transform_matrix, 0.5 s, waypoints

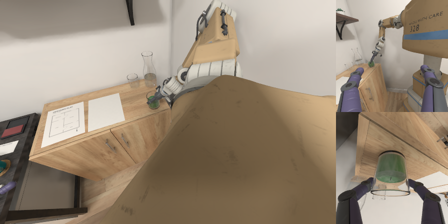R 318 -535 82, 62 -18 -76, 28 96 0, 71, tips 0 -47 146, 0 41 147. L 349 70 272, -51 -85 -7, -85 52 -9, 126, tips 0 75 146, 0 -74 147. Camera 45 -74 604, 22 -59 -78, -94 -35 0
right matrix: -0.729 0.284 0.622 0.318 0.218 0.959 -0.182 -0.535 -0.649 0.003 -0.761 0.082; gripper: 0.071; thumb: 0.000 -0.047 0.146; index: 0.000 0.041 0.147
left matrix: -0.110 -0.851 -0.514 0.349 -0.016 0.519 -0.855 0.070 0.994 -0.086 -0.070 0.272; gripper: 0.126; thumb: 0.000 0.075 0.146; index: 0.000 -0.074 0.147

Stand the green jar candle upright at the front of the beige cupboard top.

right matrix: -0.728 0.285 0.623 0.318 0.219 0.958 -0.183 -0.535 -0.649 0.003 -0.761 0.072; gripper: 0.057; thumb: 0.000 -0.021 0.142; index: 0.000 0.004 0.137
left matrix: -0.110 -0.851 -0.514 0.349 -0.015 0.518 -0.855 0.070 0.994 -0.087 -0.070 0.272
